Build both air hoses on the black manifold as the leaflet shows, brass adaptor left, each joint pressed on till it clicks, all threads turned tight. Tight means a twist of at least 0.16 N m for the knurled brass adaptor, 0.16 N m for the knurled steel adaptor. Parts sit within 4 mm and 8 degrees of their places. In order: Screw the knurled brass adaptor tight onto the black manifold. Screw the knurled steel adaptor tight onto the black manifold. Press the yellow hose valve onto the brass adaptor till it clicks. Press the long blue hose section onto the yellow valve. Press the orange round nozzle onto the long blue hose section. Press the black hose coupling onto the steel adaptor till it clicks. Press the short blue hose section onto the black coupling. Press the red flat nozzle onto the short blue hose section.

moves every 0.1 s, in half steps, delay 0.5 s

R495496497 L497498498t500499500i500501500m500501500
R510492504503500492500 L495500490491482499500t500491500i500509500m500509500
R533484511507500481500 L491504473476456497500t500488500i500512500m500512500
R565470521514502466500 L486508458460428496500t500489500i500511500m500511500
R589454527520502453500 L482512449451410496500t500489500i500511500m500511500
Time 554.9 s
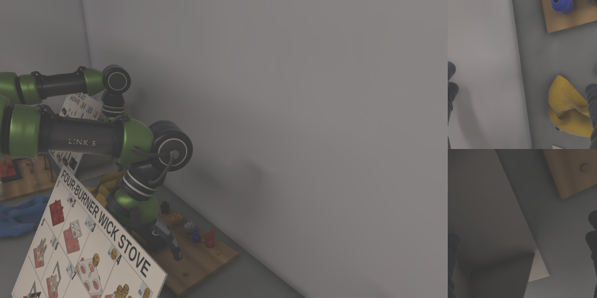C522 R458611376500600500592500538126t500425646i512574647m488574647e398524352 L434602487544588518419548466126t500575645i512426647m488426647e343539449

R607430529524502442500 L483512445448400496500t500489500i500511500m500511500
R611406526528502432500 L481512443449396499500t500489500i500511500m500511500
R603382519528504428500 L482512442449394499500t500489500i500511500m500511500
R585362511529504426500 L481514443451392500500t500489500i500511500m500511500
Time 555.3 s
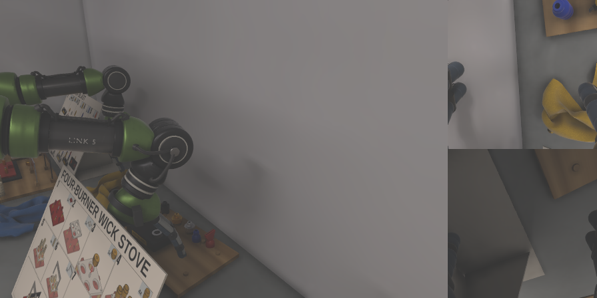C522 R461610377505600502592495538126t500425646i512574647m488574647e398525352 L434602485543589518424546454113t500566646i512436647m488436647e343540449

R559346499529504426500 L481514443452390501500t500489500i500511500m500511500
R532336487527504430500 L481514443457388501500t500489500i500512500m500512500
R503332476525504433500 L482514442458388502500t500489500i500512500m500512500
R479332466523504437500 L482514442460388504500t500488500i500512500m500512500
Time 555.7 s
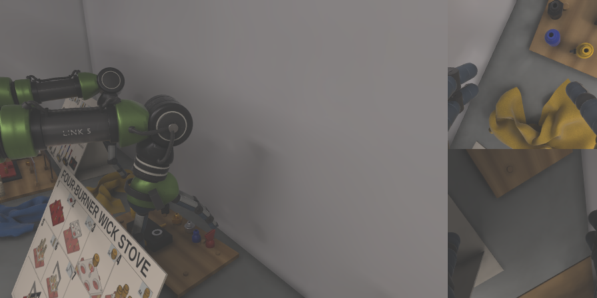C522 R478600382534593513586464535126t500425646i512574647m488574647e394530349 L431605477536592515460529413088t500553646i512448647m488448647e339543449

R455338458521504443500 L481512443462388505500t500498500i500501500m500501500
R436344451519504446500 L483514445465386507500t500489497i500509498m500509498
R419354448518506452500 L482514446470386507500t500495500i500505500m500505500
R404364445515506457500 L483514445471386508500t500488497i500509498m500509498
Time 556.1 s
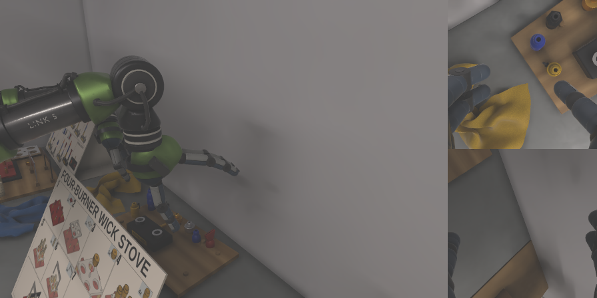C522 R488580383562575523570433526126t500425646i512574647m488574647e385541344 L429607470528595511509509401065t500542646i512460647m488460647e332549446

R399382447513504463500 L483514447476386509500t500479493i500517496m500517496
R400404449509504470500 L483514447478390510500t500502500i500500501m500500501
R421432460505502480500 L489510458484410507500t500507503i500496502m500496502
R449460476 L494504472489442503500
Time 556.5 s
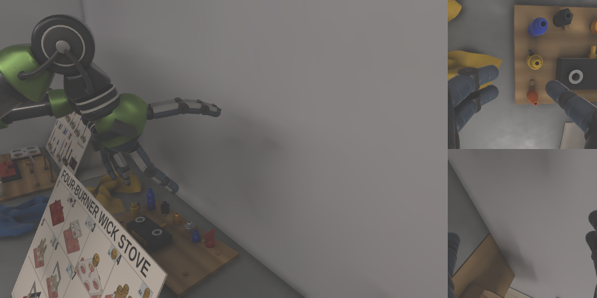C522 R483551376584546529543411515126t500425646i512574647m488574647e373551339 L426610460518598506569491428043t500530645i512470646m488470646e323555440

hold
Lt500502500i500498500m500498500
hold
hold
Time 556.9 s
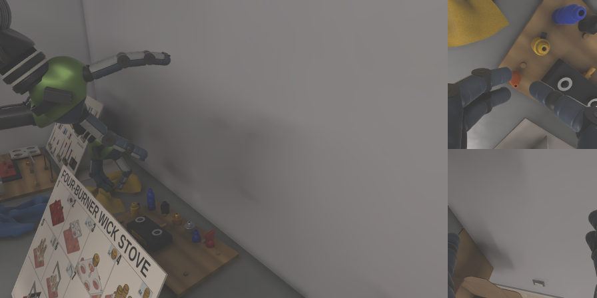C522 R470534369591528530527404509126t500425646i512574647m488574647e361557334 L423612453511599502596490474017t500516641i512482644m488482644e317558434

L497498498
hold
hold
R496498500 L495498497
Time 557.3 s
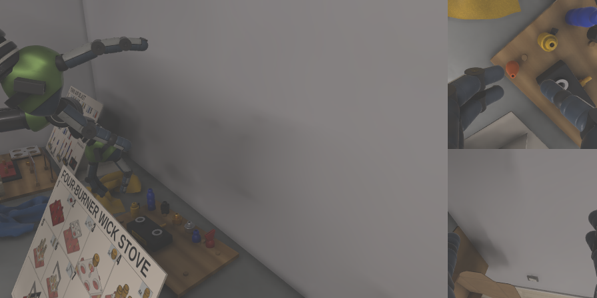C522 R464529366593524529523403508126t500425646i512574647m488574647e357559332 L423613450509600500600491499037t500528646i512473647m488473647e315559432

R496498500
L494498499
hold
hold
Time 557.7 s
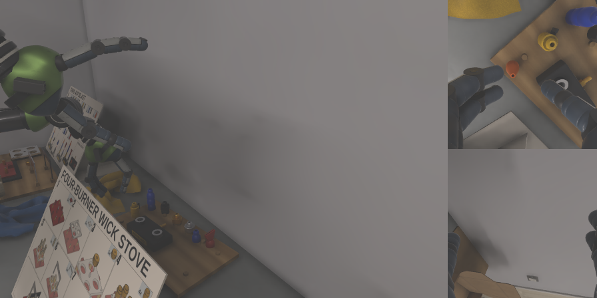C522 R464529366593524529522403508126t500425646i512574647m488574647e357559332 L423613450509600500600491499038t500528645i512473647m488473647e315559432

R497498498
L498498499
hold
R497490501e502492501 L498490499e504490500
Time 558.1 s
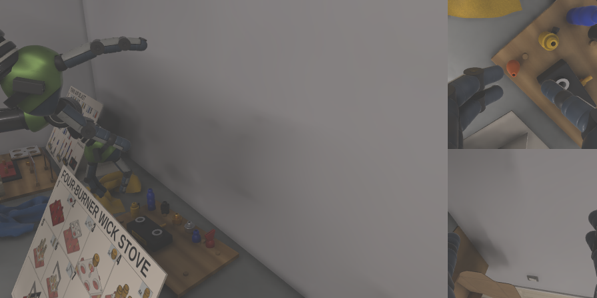C522 R464529366593524529523403508126t500425646i512574647m488574647e357559332 L422613449509600500600491499038t500528645i512473647m488473647e315559431

R497478501e502480501 L498478499e504478500
R497468501e502470501 L498468499e504468500
R496470500e500470500 L497470501e504470500
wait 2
R498496499
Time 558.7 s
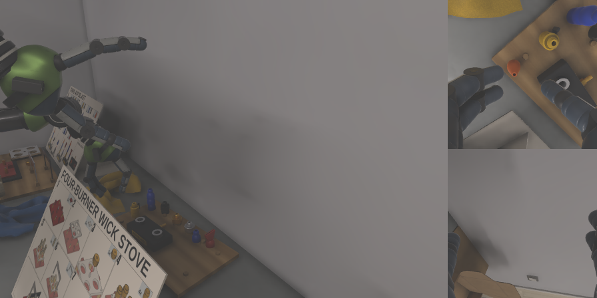C522 R464529366593524529523403508126t500425646i512574647m488574647e357559332 L422612449509600500600491499038t500528645i512473647m488473647e315559431

hold
hold
L498498499
hold
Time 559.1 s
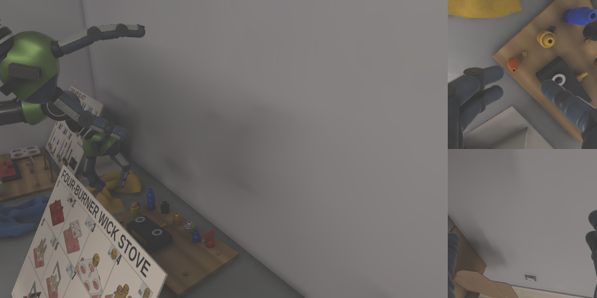C522 R463525366593524529522403508126t500425646i512574647m488574647e356555332 L422608449509600500600491499038t500528645i512473647m488473647e315555431

B502501497
B511506489
B523512477
B535518465
L507506508499500502500 B543521457
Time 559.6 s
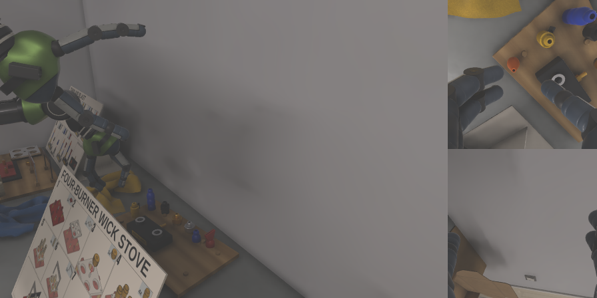C522 R464525366593524529523403508126t500425646i512574647m488574647e356554332 L422608450509600500600491499038t500528645i512473647m488473647e315554431

B546523454
L503502504 B544522457
B537519463
B526513474
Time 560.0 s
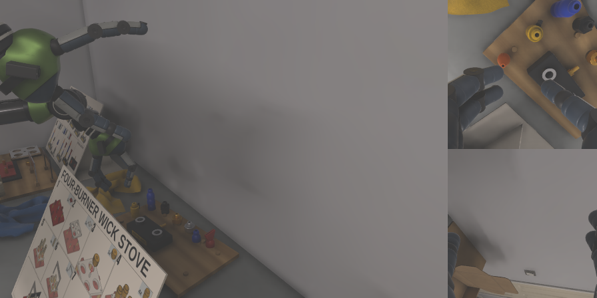C522 R467524362594523525522403506126t500425646i512574647m488574647e359554334 L429607447510600500599490495038t500528645i512473647m488473647e320554434

B512506486
hold
hold
hold
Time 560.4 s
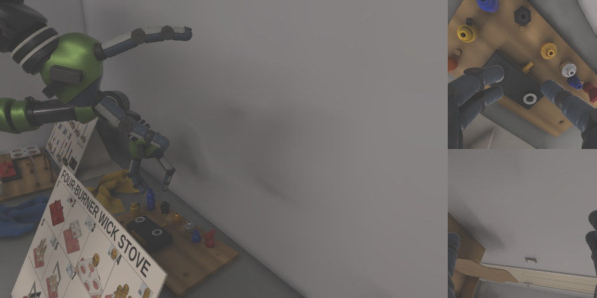C522 R482526357596524513524403504126t500425646i512574647m488574647e368554340 L454609446508600498598492483038t500528645i512473647m488473647e342554445

hold
hold
hold
hold
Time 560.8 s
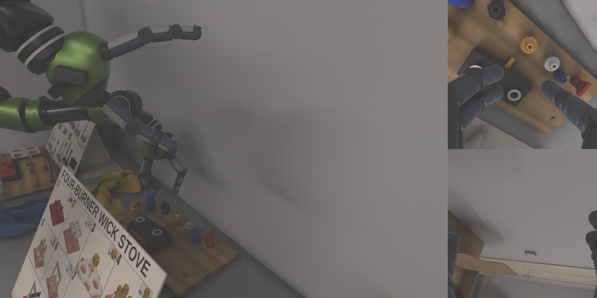C522 R483525354597524510524403503126t500425646i512574647m488574647e371555342 L460608444509600498597491479038t500528645i512473647m488473647e350555448

hold
hold
hold
hold
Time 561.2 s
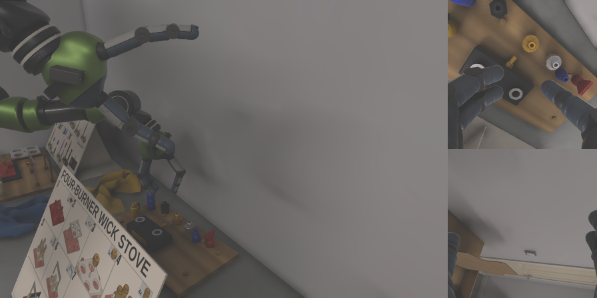C522 R483525353597524510524403503126t500425646i512574647m488574647e371554342 L459608443508600498597491479038t500528645i512473647m488473647e351554448

hold
L510526508
L518552515
L529584521
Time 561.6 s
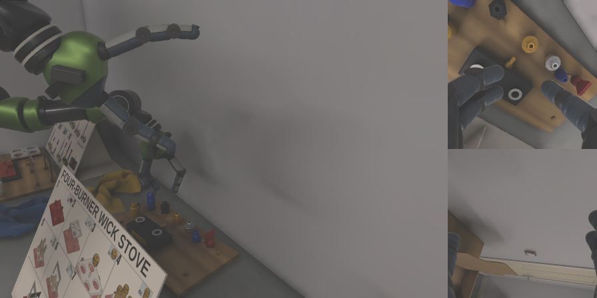C522 R483525353597524510524403503126t500425646i512574647m488574647e371554342 L459608443509600498597491479038t500528645i512473647m488473647e350554448

L533600525
L530600524
L521590518500500500500
L511572510
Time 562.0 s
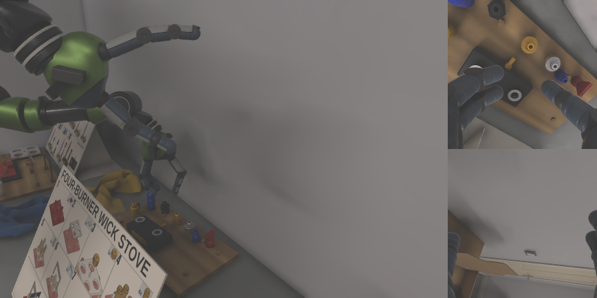C522 R483525353597524510524403503126t500425646i512574647m488574647e371554342 L460610444509600498597491479038t500528645i512473647m488473647e351554448

L502556505
L499534502
hold
hold
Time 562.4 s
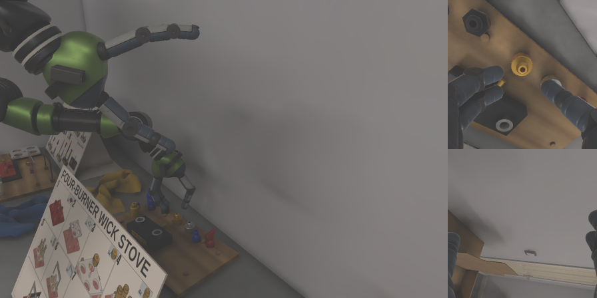C522 R483525353597524510524403503126t500425646i512574647m488574647e371554342 L465624447508600498597492479038t500528645i512473647m488473647e358551449

hold
hold
hold
hold
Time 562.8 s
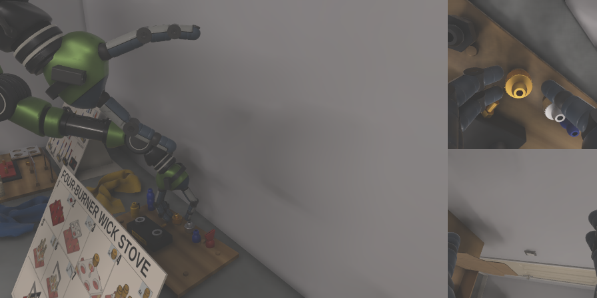C522 R483525353597524510524403503126t500425646i512574647m488574647e371554342 L466633448508600498597492479038t500528645i512473647m488473647e363549449

hold
L497500501
hold
hold
L500498500
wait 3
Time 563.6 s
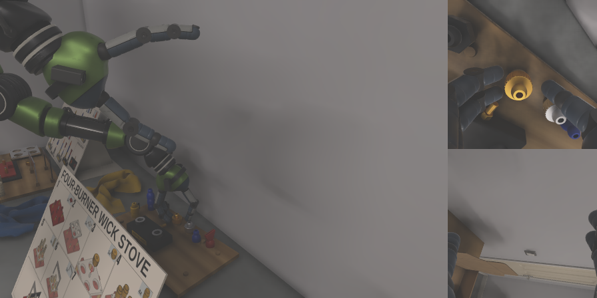C522 R483525353597524510524403503126t500425646i512574647m488574647e371554342 L466633448508600498597492479038t500528645i512473647m488473647e363549449

L496498499t500495500i500505500m500505500
L494498498
L492498499i500505500m500505500
Lt500495500i500506500m500506500
Lt500496500i500505500m500505500
Lt500495500i500506500m500506500
L498498499t500495500i500506500m500506500
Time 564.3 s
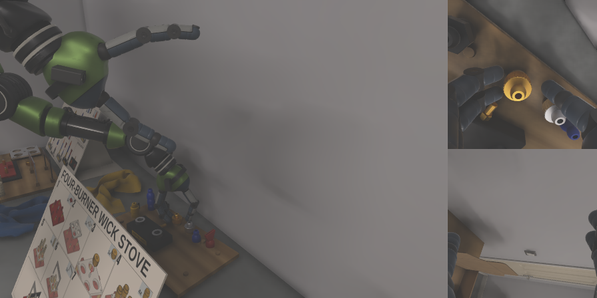C522 R483525353597524510524403503126t500425646i512574647m488574647e371554342 L467634448508600498597492479037t500527645i512473647m488473647e364549449

Lt500499499i500501499m500502499
Lt500495498i500504498m500505498
L498496499t500490496i500508497m500508497
L496476499t500487495i500510496m500510496
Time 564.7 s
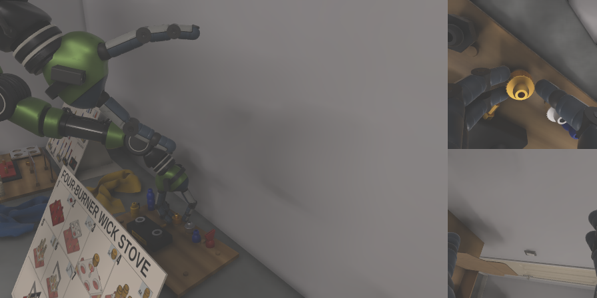C522 R483525353597524510524403503126t500425646i512574647m488574647e371554342 L466634448508600498597492479024t500521645i512480647m488480647e363549449

L486454497500502500500
L460438488501504503500i500510497m500511496
L429436478501508503500
L402444471502510505500
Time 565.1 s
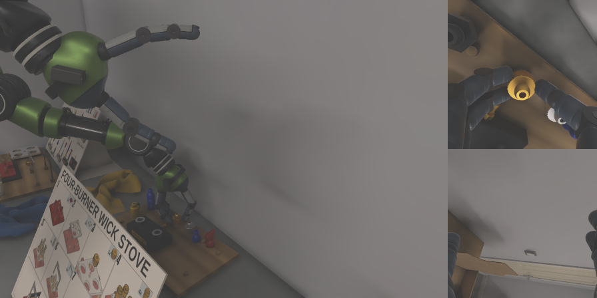C522 R483525353597524510524403503126t500425646i512574647m488574647e371554342 L466634448508600498597492479021t500520645i512482647m488482647e363549449

L390456469502512507500
L398476471502512507500
L415496476500510506500
L444504484
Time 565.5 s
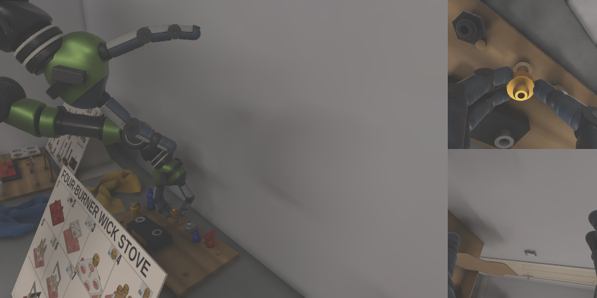C522 R483525353597524510524403503126t500425646i512574647m488574647e371554342 L463628447508600498597492478019t500518644i512483646m488482647e359551449

L469504491
hold
hold
hold
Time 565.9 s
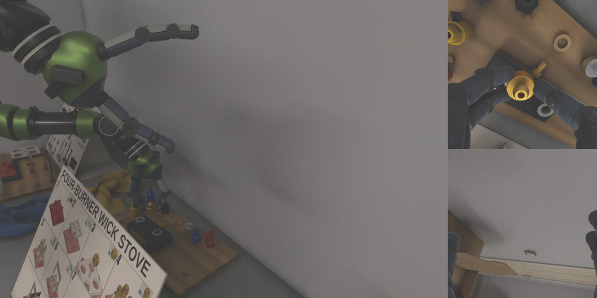C522 R483525353597524510523403503126t500425646i512574647m488574647e371554342 L448621442505600499596495472019t500518644i512483647m488482647e344556448

hold
L494502498
L493506495499500502500
L495510496
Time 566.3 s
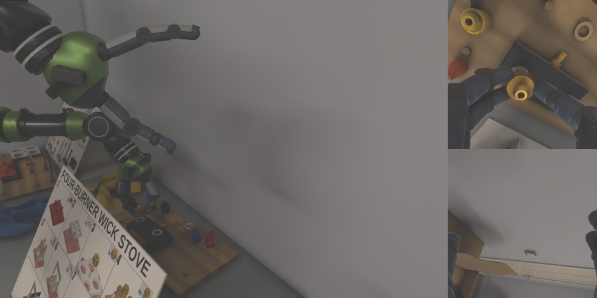C522 R483525353597524510524403503126t500425646i512574647m488574647e371554342 L443622441504600499595496470019t500518644i512483647m488482647e338558447

L497512497
L498512499
L498514499
L497512501
L497510501501502498500
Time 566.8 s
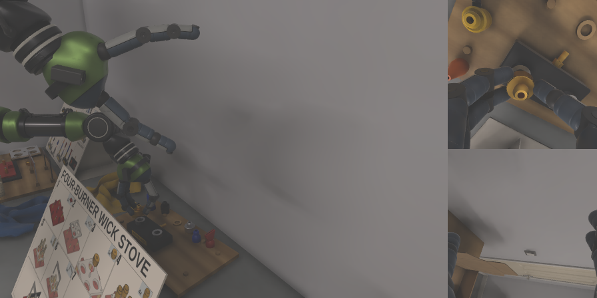C522 R483525353597524510524403503126t500425646i512574647m488574647e371554342 L442623441503600498595496470019t500518644i512483647m488482647e338558447

L497506501501512498500
L496504499500528500500
L496502499500562500500
L496502499499596502500
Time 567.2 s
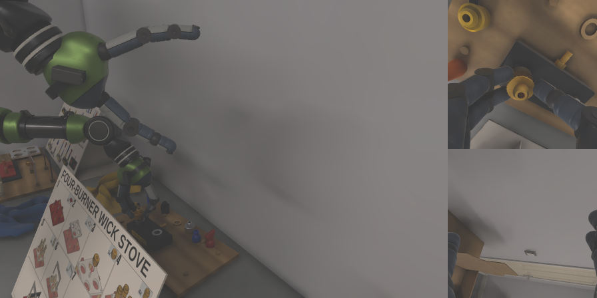C522 R483525353597524510524403503126t500425646i512574647m488574647e371554342 L442625440502600498595497470019t500518644i512483647m488482647e338558447

L496502499500626500500
L494502498498644499500
L494502498498656499500
L494502498496662501500
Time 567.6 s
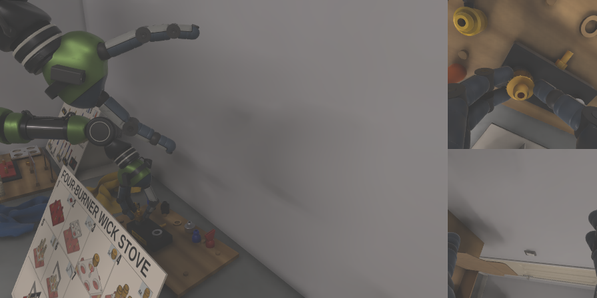C522 R483525353597524510524403503126t500425646i512574647m488574647e371554342 L442626440503600498593497463019t500518644i512483647m488482646e338558447

L494502500497664503500
L494502500497664503500
L494502500497664503500
L494502500499664504500
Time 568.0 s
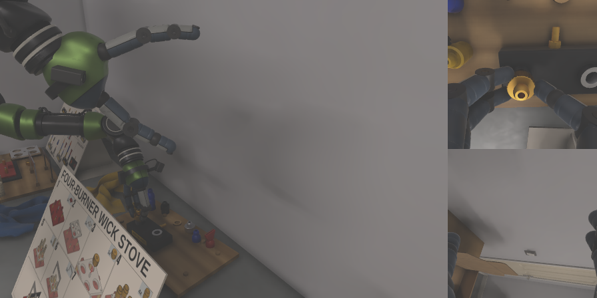C522 R483525353597524510524403503126t500425646i512574647m488574647e371554342 L442626440501600499553498415019t500519644i512483647m488483646e345556449

L493500502499664504500
L495500502501662504500
L493500502500630506500
hold
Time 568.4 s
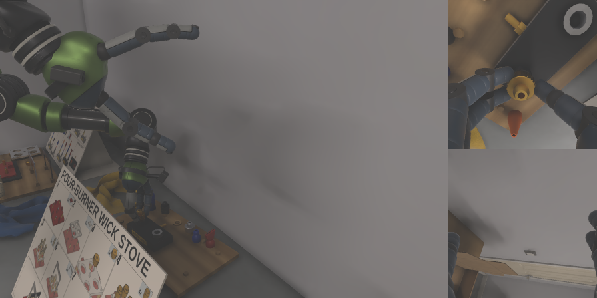C522 R483525353597524510524403503126t500425646i512574647m488574647e371554342 L442626440500600499471499404019t500519644i512483646m488483646e362550451

L493500502501540504500
hold
hold
hold
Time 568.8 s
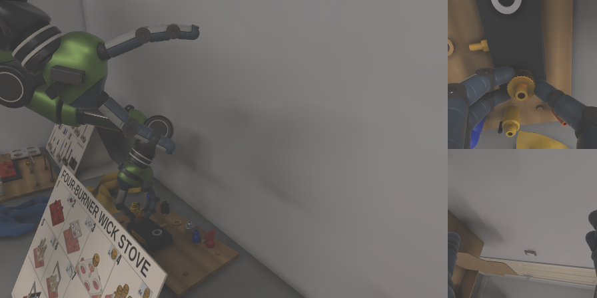C522 R483525353597524510524403503126t500425646i512574647m488574647e371554342 L442626440499600500409499458019t500519644i512483646m488483646e376541448

L493502502499500485500t500490497m500509497
L491504501499498468500t500496499i500504499m500504499
L489504502499494457500t500501500i500499500m500499500
L489502500499482468500t500502500i500498500m500498500
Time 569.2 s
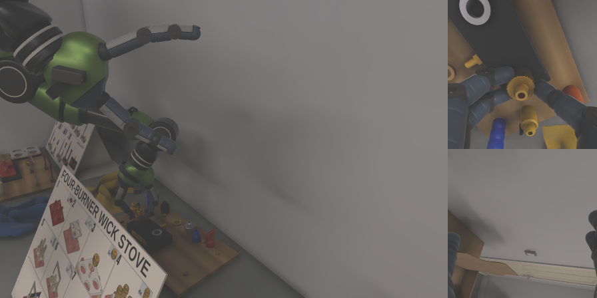C522 R483525353597524510524403503126t500425646i512574647m488574647e371554342 L442626440497600500402497482019t500519644i512483646m488483646e381537446

L493500502497462486500t500503500i500497500m500497500
L498498499492424504500t500504500i500497500m500497500
L501498498490386516500t500502500i500497499m500497499
L503498497489358519500t500501500m500498500
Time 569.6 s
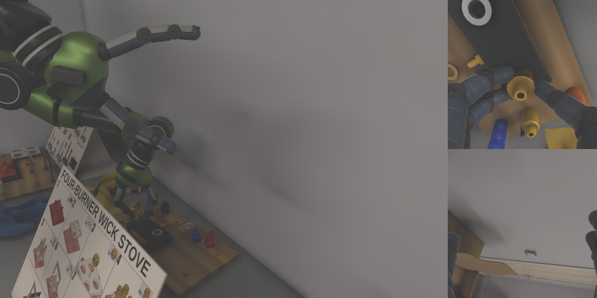C522 R483525353597524510524403503126t500425646i512574647m488574647e371554342 L441626440505600500402505483019t500519644i512483647m488483646e376541446

L503496497492344521500t500501501i500496500m500497500
L501496496495338519500t500502500i500497500
L501496496499336519500t500502501
L501498496505336517500
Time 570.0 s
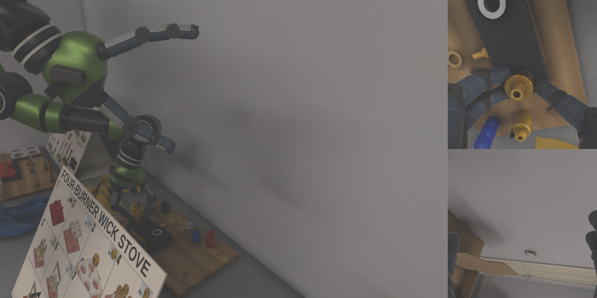C522 R483525353597524510524403503126t500425646i512574647m488574647e371554342 L441627440513599500409512460027t500523644i512479647m488479647e366548447

L501498498511336517500t500502501
L503498499515336516500
L503498499521336514500
L504498499526340511500
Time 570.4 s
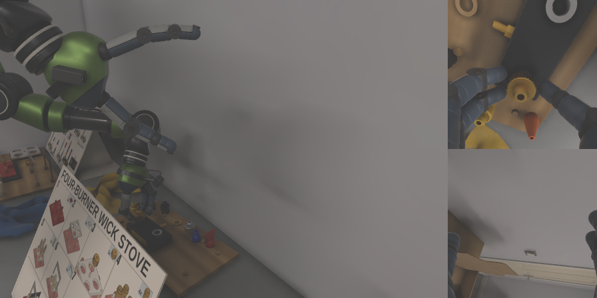C522 R483525353597524510524403503126t500425646i512574647m488574647e371554342 L442627440501600504465504406032t500524645i512475646m488476646e364548450

L505498498531348509500
L505498498526386505500
L505496498516430502500
hold
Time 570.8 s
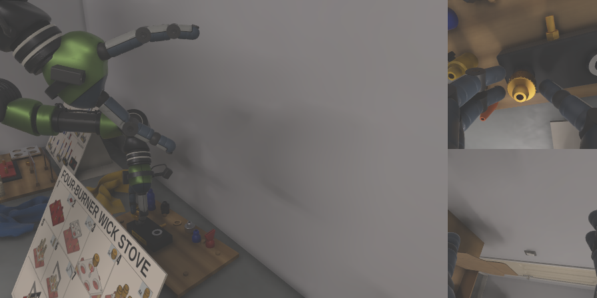C522 R483525353597524510524403503126t500425646i512574647m488574647e371554342 L442627440487599505548511413034t500526646i512475646m488475646e357552449

hold
hold
hold
hold
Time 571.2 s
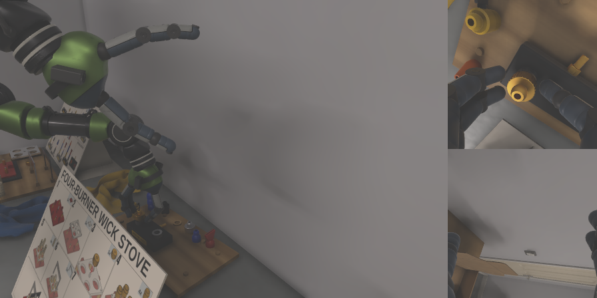C522 R483525353597524510524403503126t500425646i512574647m488574647e371554342 L442627440476597505592524471034t500526646i512475646m488475646e354553446

L497498501500502500500t500496500i500503500m500503500
L497498501500504500500t500495500i500504500m500504500
L499498502500508500500t500494500i500504500m500504500
L497498501501514498500t500494500i500504500m500504500
L498500499501530498500t500494500i500504500m500504500
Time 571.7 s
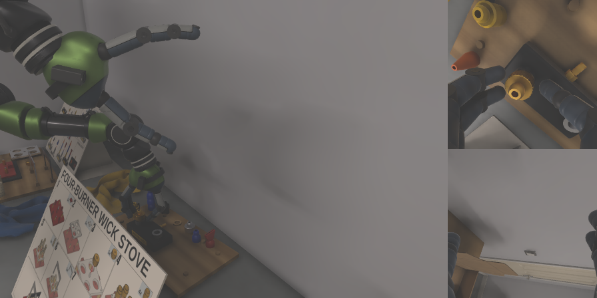C522 R483525353597524510524403503126t500425646i512574647m488574647e371554342 L443626440476597505595524479034t500526646i512475646m488475646e354553446

L496500499500552500500t500497500i500504500m500499500
L495500496500586500500t500500499i500501500m500499500
L493500495499616502500t500494498i500503499m500504499
L491500495499638502500t500489496i500505498m500508498
L489500494497648501500t500486495i500508497m500510497
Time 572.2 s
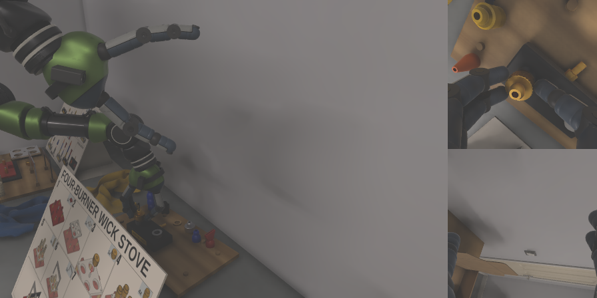C522 R483525353597524510524403503126t500425646i512574647m488574647e371554342 L443626440476597506594524476024t500520646i512479646m488479646e354553446

L489500496498652499500t500486495
L488498498497654501500
L487498500497654501500
L487498502499654502500
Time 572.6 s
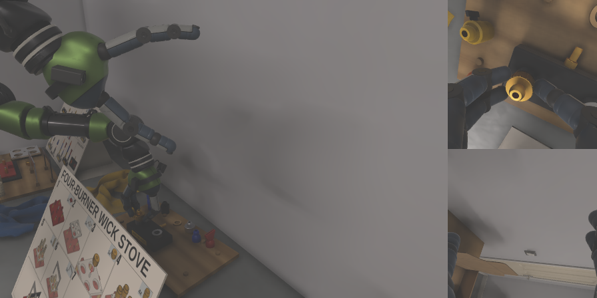C522 R483525353597524510524403503126t500425646i512574647m488574647e371554342 L443626440480597515579525444023t500520646i512481647m488479647e354553446

L488498504499654502500
L487498506499654502500
L488498509501654503500
L490498509501654503500
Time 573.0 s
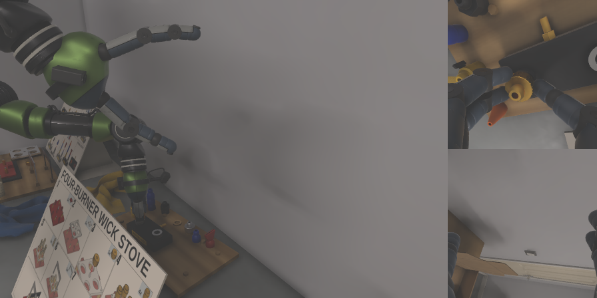C522 R483525353597524510524403503126t500425646i512574647m488574647e371554342 L442626440497597525516525405020t500519645i512482646m488481646e356552446

L492498510501654503500
L493498512501654503500
L496498511503654503500
L498498512504654501500
